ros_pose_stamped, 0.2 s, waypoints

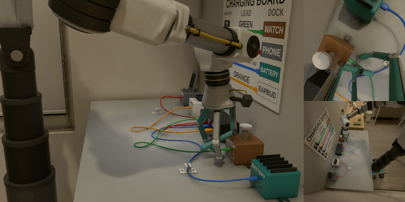R 462 -436 7, 14 -4 -99, -95 28 -14, 53, tips 0 53 154, 19 11 178, -21 12 179. Base. Camera -8 -1017 362, 40 88 -27, 91 -41 0
pose: {position: {x: 0.4620, y: -0.4360, z: 0.0067}, orientation: {x: -0.599, y: 0.798, z: -0.057, w: 0.043}}
gripper: {position: 0.0528}
thumb: {thumb_x: 0.0000, thumb_y: 0.0532, thumb_z: 0.1541}
index: {index_x: 0.0188, index_y: 0.0107, index_z: 0.1784}
middle: {middle_x: -0.0206, middle_y: 0.0115, middle_z: 0.1790}
base: {forward: 0.0000, left: 0.0000, turn_left: 0.000}

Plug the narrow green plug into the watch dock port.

gripper: {position: 0.0437}
thumb: {thumb_x: 0.0000, thumb_y: 0.0531, thumb_z: 0.1541}
index: {index_x: 0.0118, index_y: 0.0067, index_z: 0.1754}
middle: {middle_x: -0.0136, middle_y: 0.0075, middle_z: 0.1760}
base: {forward: 0.0001, left: -0.0001, turn_left: 0.000}
